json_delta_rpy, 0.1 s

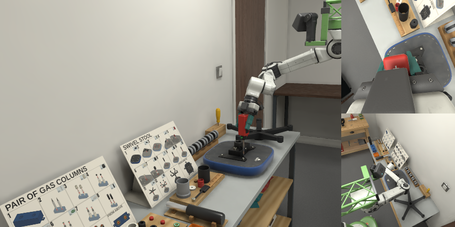R 689 511 246, 13 49 -87, 97 -26 0, 46. Base. Camera 157 1951 729, 54 -80 -25, -84 -54 -6

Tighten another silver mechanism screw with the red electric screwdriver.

{"arm": {"position": {"x": 0.0, "y": -0.1, "z": -6.1}, "grip": 0.39}}
